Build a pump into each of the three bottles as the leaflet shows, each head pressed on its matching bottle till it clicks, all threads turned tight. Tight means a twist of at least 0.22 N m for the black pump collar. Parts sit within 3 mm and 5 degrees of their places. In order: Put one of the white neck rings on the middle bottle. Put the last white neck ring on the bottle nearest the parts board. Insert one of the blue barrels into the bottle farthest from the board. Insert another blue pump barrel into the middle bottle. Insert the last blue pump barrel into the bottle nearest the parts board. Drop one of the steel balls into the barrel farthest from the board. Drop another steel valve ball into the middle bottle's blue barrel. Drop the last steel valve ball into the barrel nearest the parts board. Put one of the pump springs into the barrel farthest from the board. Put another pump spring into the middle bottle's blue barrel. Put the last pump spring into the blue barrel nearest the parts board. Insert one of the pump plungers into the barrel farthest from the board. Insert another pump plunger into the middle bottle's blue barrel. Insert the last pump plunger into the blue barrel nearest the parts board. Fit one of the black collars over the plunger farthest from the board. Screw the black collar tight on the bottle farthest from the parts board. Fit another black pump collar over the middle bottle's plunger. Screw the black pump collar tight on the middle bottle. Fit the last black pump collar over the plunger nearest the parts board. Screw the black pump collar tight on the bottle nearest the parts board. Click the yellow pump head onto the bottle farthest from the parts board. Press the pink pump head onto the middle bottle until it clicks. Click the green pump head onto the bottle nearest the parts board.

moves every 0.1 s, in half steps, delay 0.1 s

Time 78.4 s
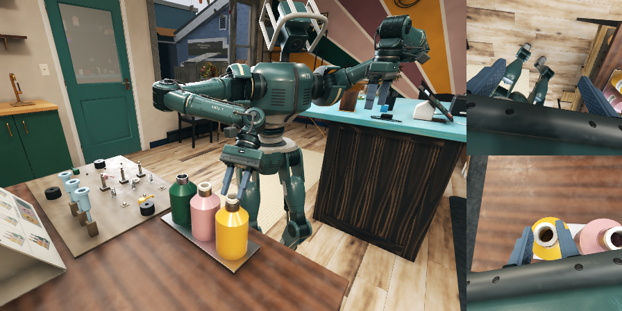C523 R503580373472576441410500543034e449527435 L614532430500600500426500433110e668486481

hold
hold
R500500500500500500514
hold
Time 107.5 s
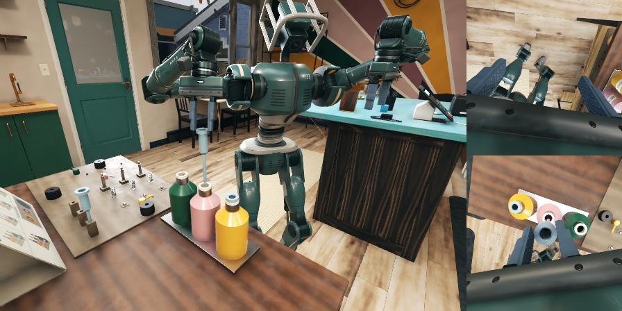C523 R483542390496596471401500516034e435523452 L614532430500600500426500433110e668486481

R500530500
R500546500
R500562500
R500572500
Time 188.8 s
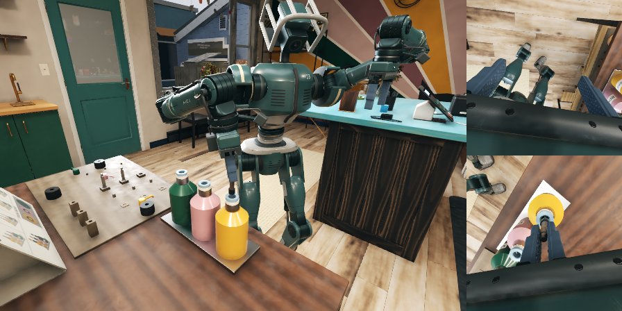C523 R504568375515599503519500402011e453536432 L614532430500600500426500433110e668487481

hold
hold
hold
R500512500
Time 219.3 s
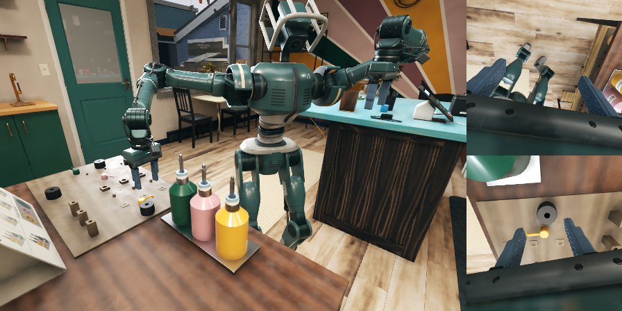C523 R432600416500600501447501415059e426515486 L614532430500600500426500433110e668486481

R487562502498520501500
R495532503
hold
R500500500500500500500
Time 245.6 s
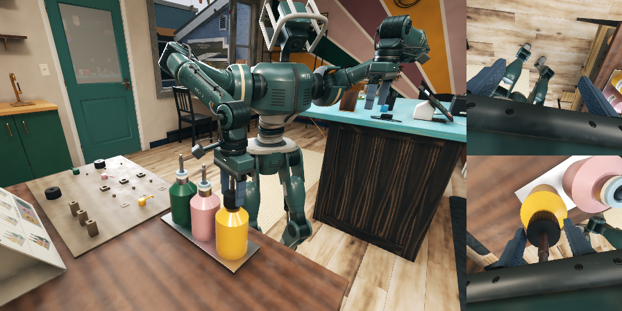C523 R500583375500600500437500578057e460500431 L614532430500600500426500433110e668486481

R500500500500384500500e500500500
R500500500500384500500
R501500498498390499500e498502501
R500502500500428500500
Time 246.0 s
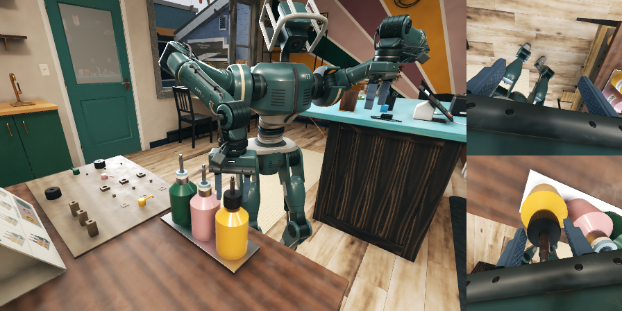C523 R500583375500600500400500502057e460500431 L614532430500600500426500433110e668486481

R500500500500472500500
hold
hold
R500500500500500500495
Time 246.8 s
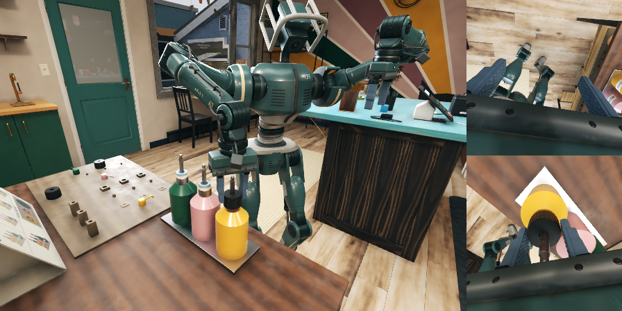C523 R500583375500600500405500469048e460501431 L614532430500600500426500433110e668487481

hold
R500500500500506500500
R500500500500544500495
R500500500500588500500
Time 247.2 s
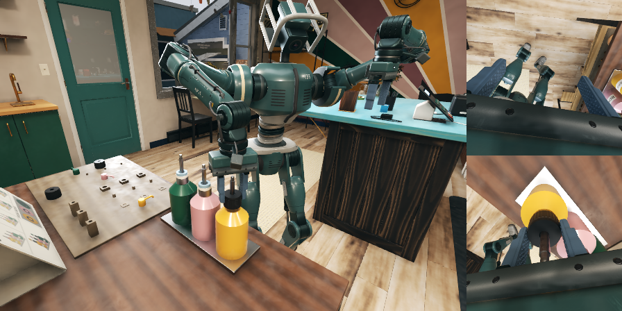C523 R500583375500600500404500471046e460501431 L614532430500600500426500433110e668487481

R500500500500610500500
R500500500500616500500
R500500500500616500500
R498500499500616500500
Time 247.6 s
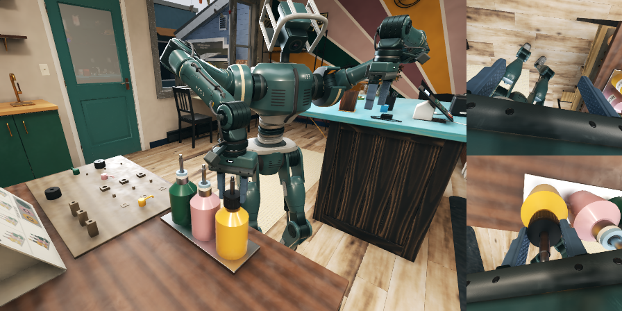C523 R500583375500600500410500543046e462498431 L614532430500600500426500433110e668487481

R498500499500616500500
R498500499500618500500
R498500499500616500500
R498500499500616500500
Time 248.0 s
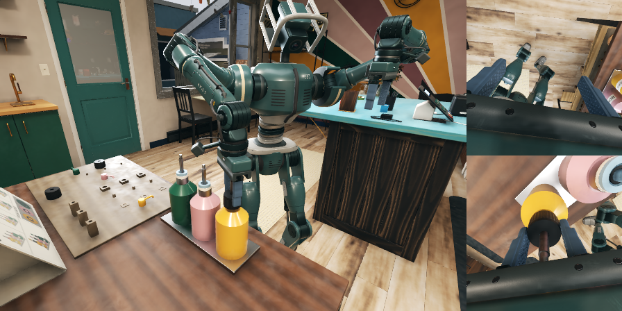C523 R500583375500600500475500597046e464495431 L614532430500600500426500433110e668487481

R498500499500616500500e508488500
R498500499500616500500
R498500499500616500500e502496501
R500500500500618500500e496504501
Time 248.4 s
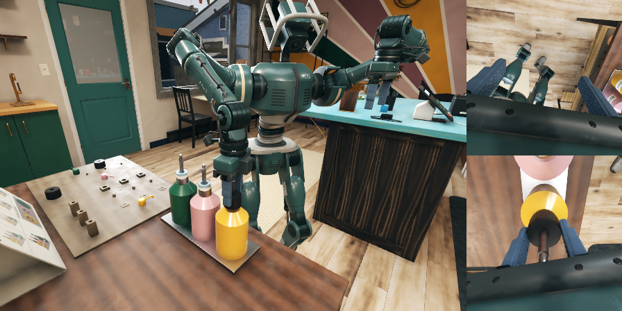C523 R500583375500600500557500582046e467492430 L614532430500600500426500433110e668486481

R500500500500618500500
R500500500500616500500e498502501
R500500500500616500500
R500500500498616499500e498500501
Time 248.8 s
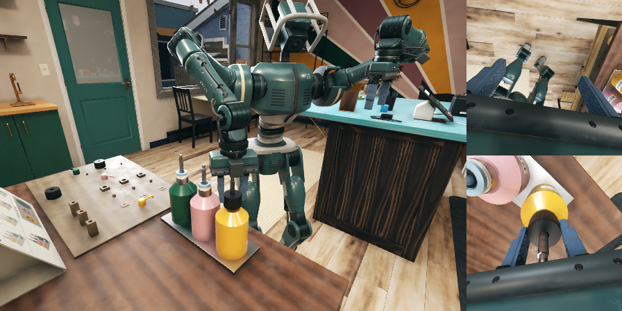C523 R500583375500600500600500509046e467492430 L614532430500600500426500433110e668486481

R500500500498616499500
R500500500501616498500e496502501
R500500500501616498500e493504502
R500500500501616498500e496504501
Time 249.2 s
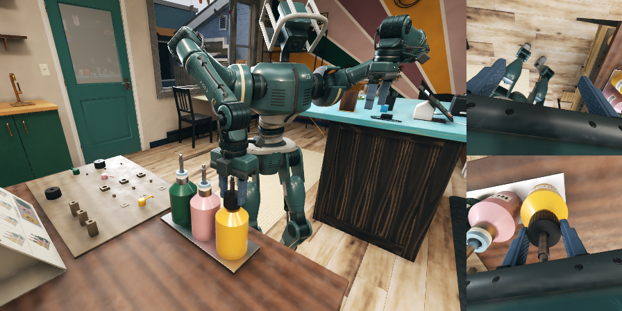C523 R500584375500600500572500430046e467492430 L614532430500600500426500433110e668486481

R500500500498616499500e499498502
R500500500500616500500e499498502
R500500500500616500500
R500500500500612500500
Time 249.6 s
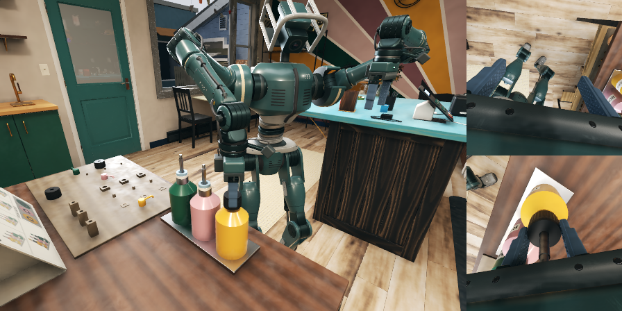C523 R500584375500600500494500400046e467492430 L614532430500600500426500433110e668486481

R500500500500574500500
R500500500500528500500
hold
hold
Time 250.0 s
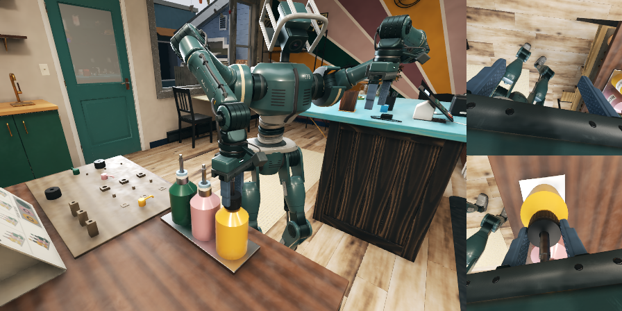C523 R500584375500600500443500418046e470489430 L614532430500600500426500433110e668486481

R500500500500500500511
hold
hold
hold
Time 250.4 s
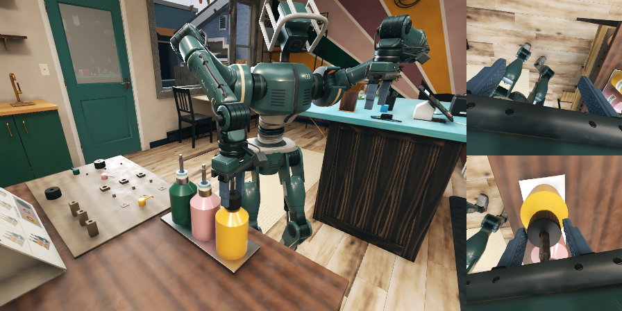C523 R500584375500600500443500418057e470489430 L614532430500600500426500433110e668486481

R500500500500478500500
R500500500500434500500
R500500500500400500500
R498500499500388500500
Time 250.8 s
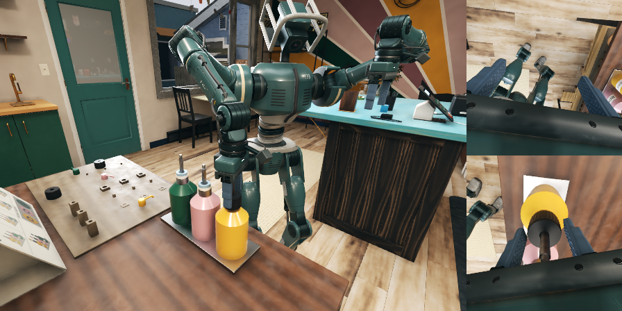C523 R500584375500600500471500404057e468491430 L614532430500600500426500433110e668486481

R500500500500386500500
R500500500500386500500
R499500502500386500500
R500500500500386500500
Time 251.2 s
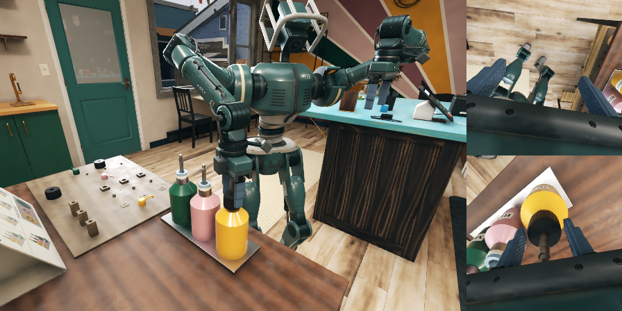C523 R500584375500600500553500415057e464495430 L614532430500600500426500433110e668486481

R500502500500386500500
R500502500500386500500
R500500500500386500500
R500500500500386500500
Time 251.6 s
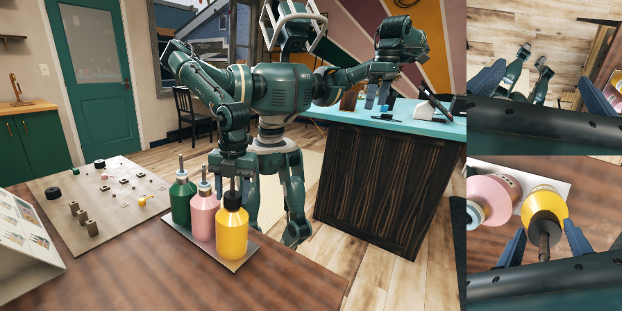C523 R500584375500600500599500484057e461499431 L614532430500600500426500433110e668486481

R500500500500408500500
R500500500500452500500
hold
hold
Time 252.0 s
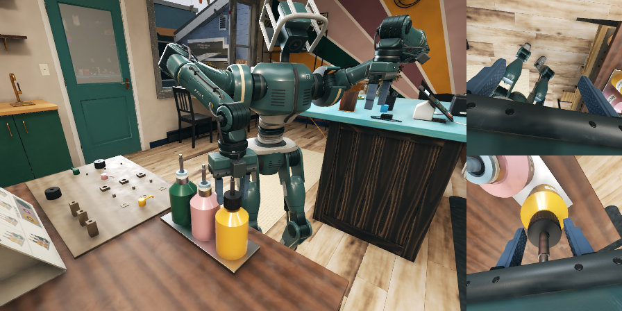C523 R500584375500600500593500537057e460501431 L614532430500600500426500433110e668486481

R500500500500500500495
hold
R500500500500500500495
hold
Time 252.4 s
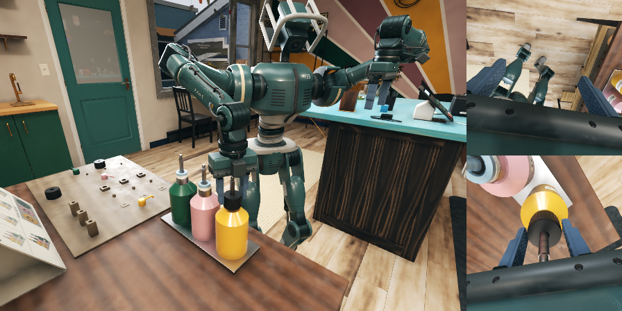C523 R500584375500600500593500537048e460501431 L614532430500600500426500433110e668486481

R500500500500500500495
hold
R500500500500506500495
R500500500500538500500
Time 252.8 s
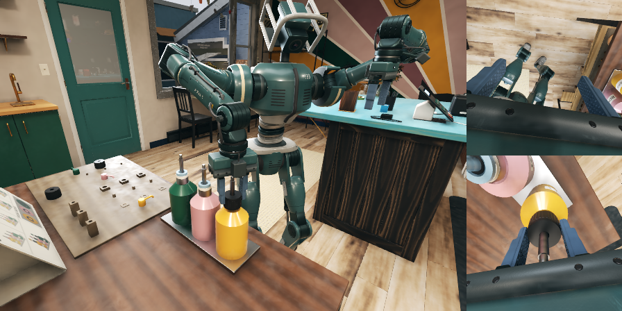C523 R500584375500600500593500537047e460501431 L614532430500600500426500433110e668486481

R500500500500574500500
R500500500500594500500
R500500500500598500500
R500500500500598500500
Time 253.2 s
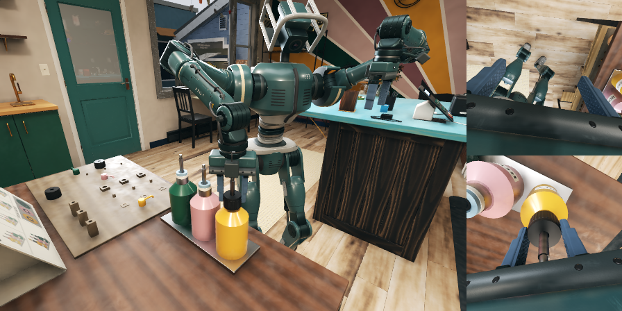C523 R500584375500600500598500483046e461500431 L614532430500600500426500433110e668486481

R498500499500598500500
R498500499500598500500
R498500499500598500500
R498500499500598500500
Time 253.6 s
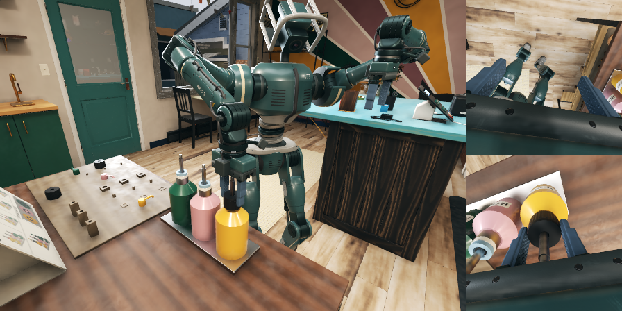C523 R500584375500600500562500421046e463496430 L614532430500600500426500433110e668486481

R498500499500594500500
R498500499500562500500
R498500499500524500500
hold
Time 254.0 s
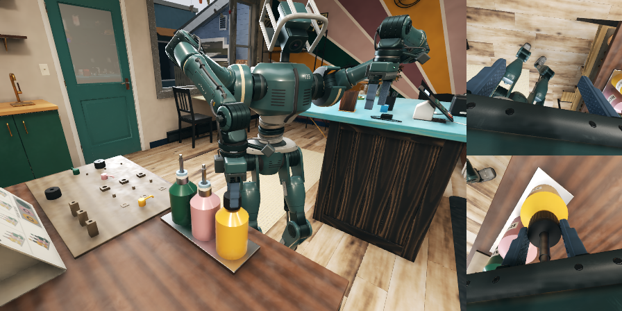C523 R500584375500600500512500401047e466493430 L614532430500600500426500433110e668486481

hold
R498500499500518500490
R498500499500534500500
R498500499500526500500
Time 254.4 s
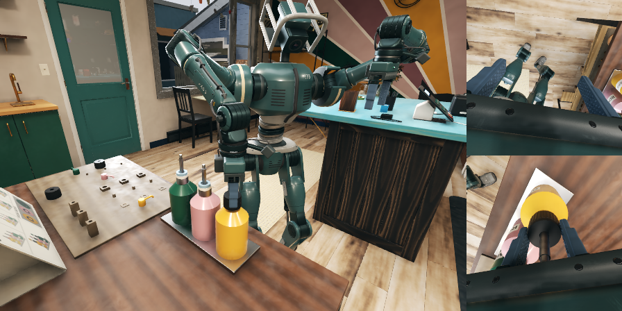C523 R500584375500600500502500400046e466493430 L614532430500600500426500433110e668486481

hold
hold
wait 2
R498500499500504500500
R498500499500508500500
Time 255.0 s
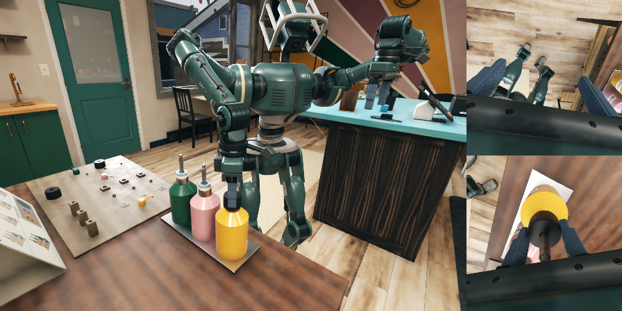C523 R500584375500600500495500400046e467492430 L614532430500600500426500433110e668486481

hold
hold
R498500499500502500513
hold
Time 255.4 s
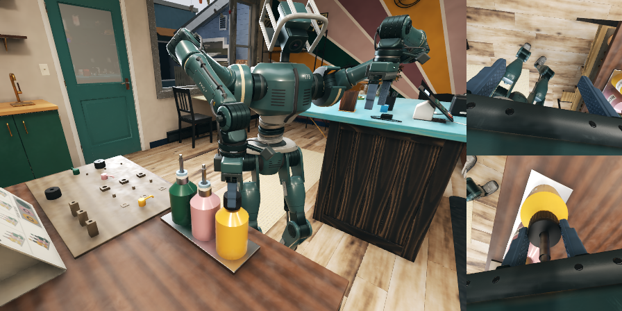C523 R500584375500600500492500400046e467492430 L614532430500600500426500433110e668486481

hold
hold
R502496501
R502478501
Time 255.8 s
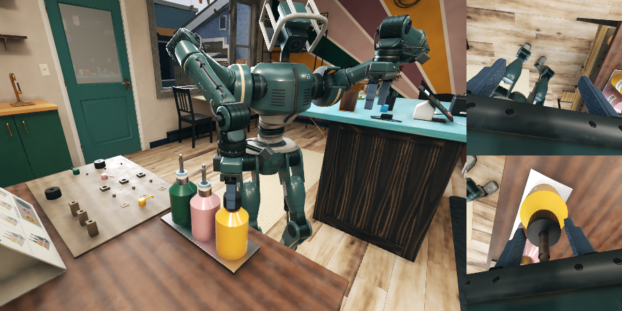C523 R500584375500600500491500400059e467492430 L614532430500600500426500433110e668486481

R500456500
R499432502
R500414500500498500500
R500414500500486500500
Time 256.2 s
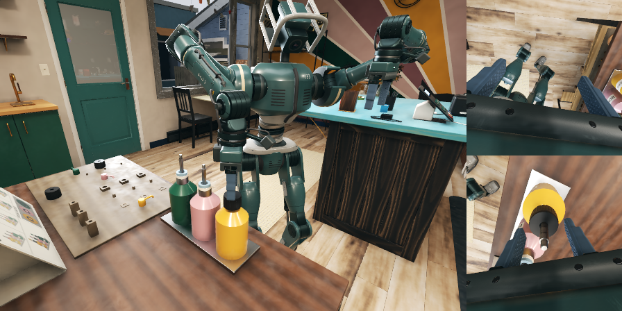C523 R500575375500600500491500400059e465489433 L614532430500600500426500433110e668486481

R500424500501472502500
R500442500501466502500
R500456500500466500500
R500476500500478500500
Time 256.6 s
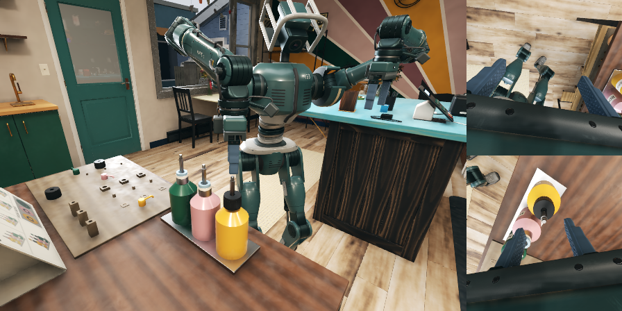C523 R500559375500600500508500400059e464484437 L614532430500600500426500433110e668486481

R500492500
hold
hold
hold
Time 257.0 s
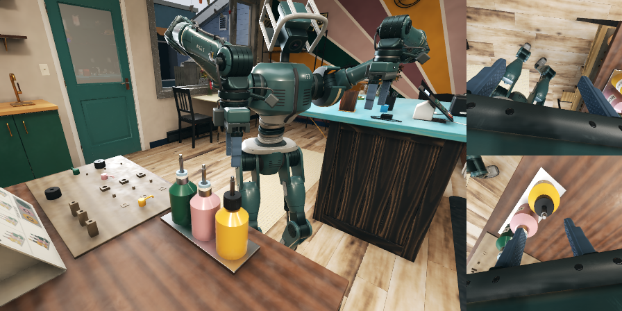C523 R500556375500600500518500402059e464484438 L614532430500600500426500433110e668486481

B498497502
B494492504
B490486507
B487480510
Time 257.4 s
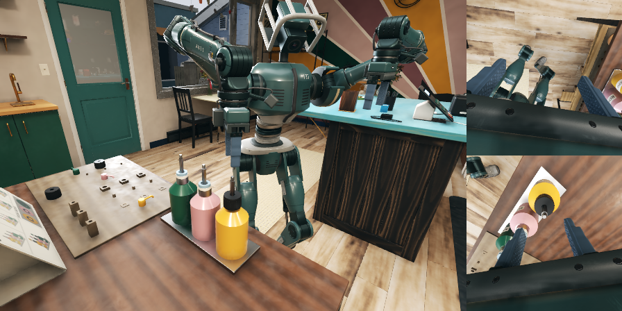C523 R499556376500600500519500402059e463484438 L612532431500600500427500432110e667486482

B484475513
B481471515
B479468517
B477465518
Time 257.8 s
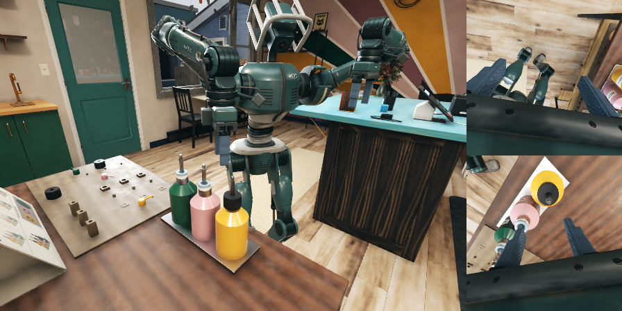C523 R492556378500600500523500403059e454484438 L603532438500600500429500429110e656486490

B476464518
B476464518
B477465518
B477466518
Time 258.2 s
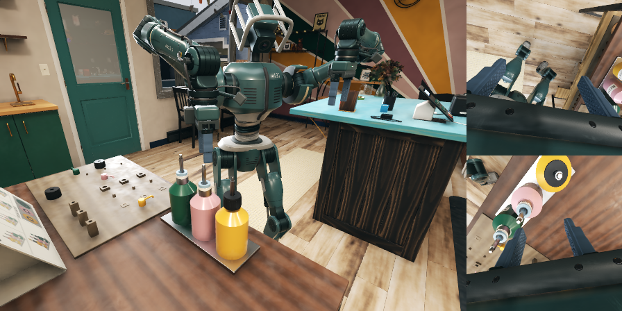C523 R482556380500600500528500404059e441484439 L589532446500600500433500425110e640486502

B479468517
B481471515
B484476512
B488481510
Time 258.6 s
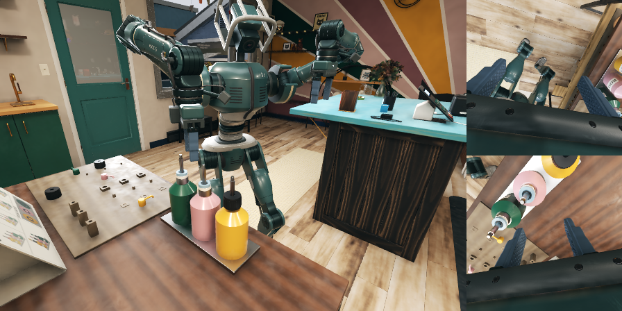C523 R473556382500600500533500405059e429484438 L577532453500600500437500422110e625486511

B491487507
B495493504
hold
hold
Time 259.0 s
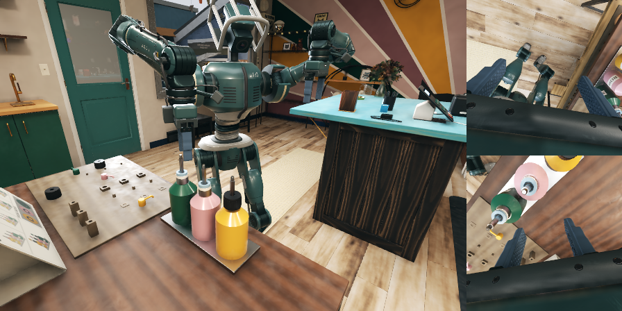C523 R470556383500600500534500406059e424484438 L573532456500600500439500421110e618486515

hold
hold
hold
R479502508500506500500
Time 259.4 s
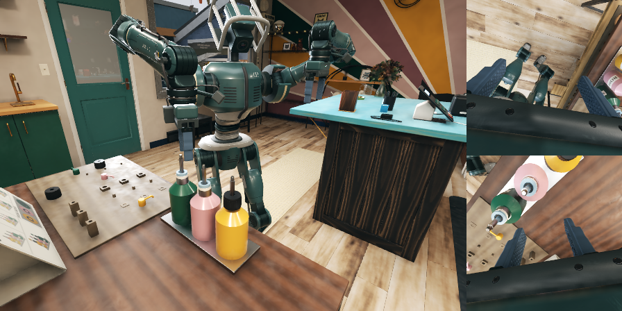C523 R470556383500600500534500406059e424484438 L573532456500600500439500421110e618486515

R454506516500514500500
R421518527500524500500
R398532535500532500500
R386542540500536500500
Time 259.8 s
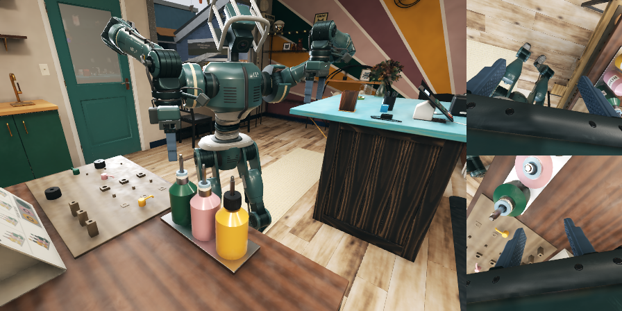C523 R459559387500600500522500402059e416484442 L573532456500600500439500421110e618486515

R384544539499536502500
R388544540499534502500
R395542538499532502500
R402540536502532501500e439548559
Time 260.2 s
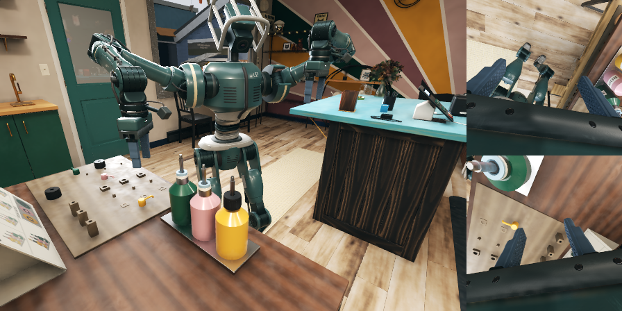C523 R436568396500600499497499400059e396494454 L573532456500600500439500421110e618486515

R409538534502530501500e463510556
R409538534501528502500e485472552
R397540539499532502500e496456551
R388544540499536502500e497462547
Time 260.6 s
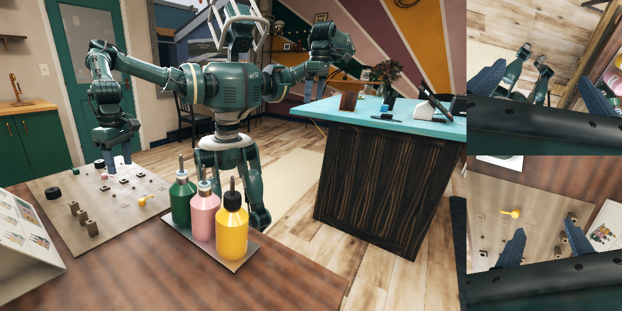C523 R417578404501600500475500403059e387497467 L573532456500600500439500421110e618486515

R386546541499536502500e497472539
R386546541499534502500
R386546541499536502500
R387546544500536500500
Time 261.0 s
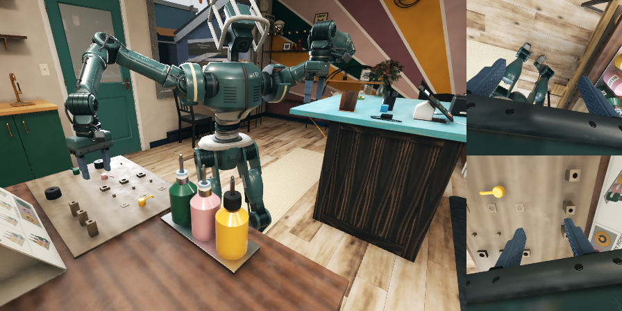C523 R393588413500600500451500413059e386491476 L573532456500600500439500421110e618486515

R387546544500536500500
R387544544499536502500
R387544544499534502500
R385542543500534500500
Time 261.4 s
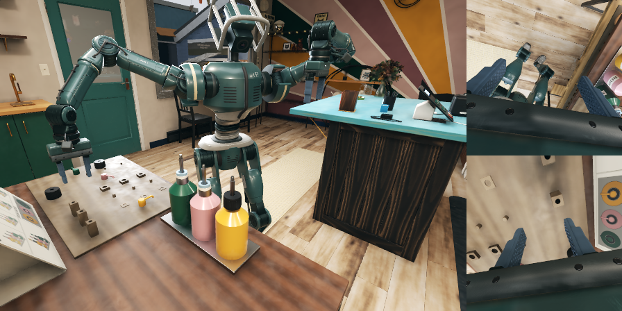C523 R369598423500600500429500430059e384494479 L573532456500600500439500421110e618486515

R385542543500536500500
R387540544499536502500
R396536542499532502500
R406530537499528502500
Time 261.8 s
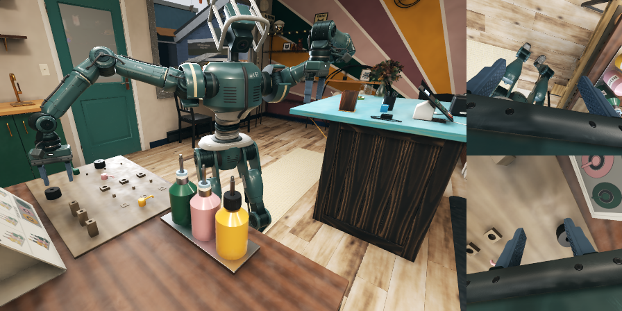C523 R345607432500600500413500450059e381502479 L573532456500600500439500421110e618486515

R427520529500522500500
R453512519500516500500
R476506510
R493502504
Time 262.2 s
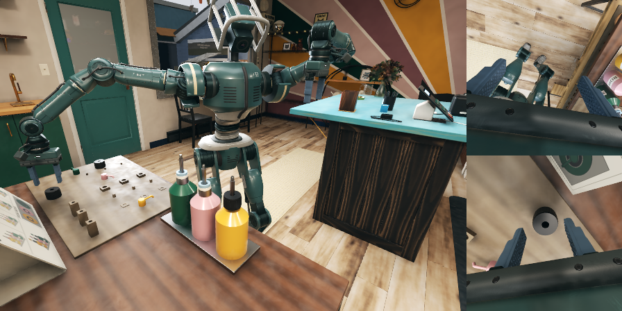C523 R331611437501600500407501464059e379512477 L573532456500600500439500421110e618486515

hold
hold
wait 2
R502500499
hold
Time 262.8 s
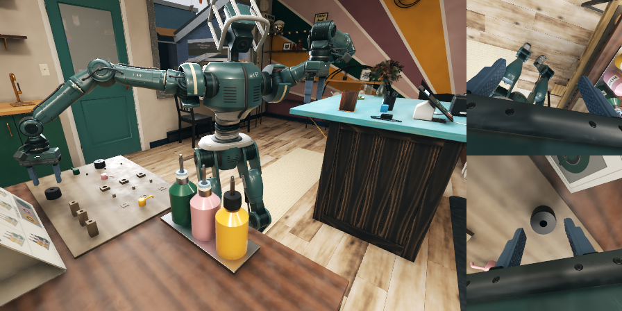C523 R331612438500600500407500464059e379512476 L573532456500600500439500421110e618486515

hold
R499504502
R500520508e496514505
R499540510e498526501
